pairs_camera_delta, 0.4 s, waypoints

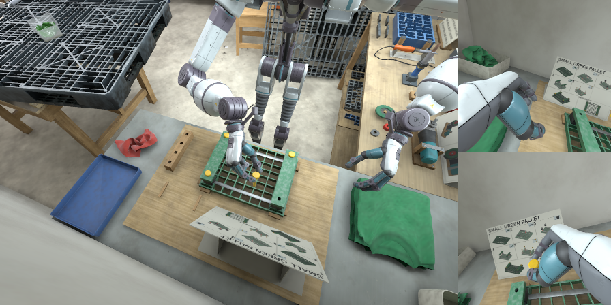R 93 78 774, 62 71 31, -60 70 -39, 11, tips 21 36 153, 24 78 155, 9 56 79. L 469 81 789, -67 45 59, -11 -85 52, 60, tips 21 -18 153, 30 -98 155, 6 -99 155. Base. Camera 1726, -5 -53 -85

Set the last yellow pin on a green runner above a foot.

R: position x=+84 y=+37 z=-7 rotation rx=-0.4 ry=-0.1 rz=+0.1 grip=-11 thumb thumb_x=+1 thumb_y=+13 thumb_z=-3 index index_x=+2 index_y=-13 index_z=-4 middle middle_x=+0 middle_y=+0 middle_z=+0 | L: position x=+0 y=+0 z=+0 rotation rx=+0.0 ry=+0.0 rz=+0.0 grip=+1 thumb thumb_x=+0 thumb_y=+0 thumb_z=+0 index index_x=+0 index_y=+1 index_z=+0 middle middle_x=+0 middle_y=+0 middle_z=+0 | base forward=+0 left=+0 turn_left=+0.0
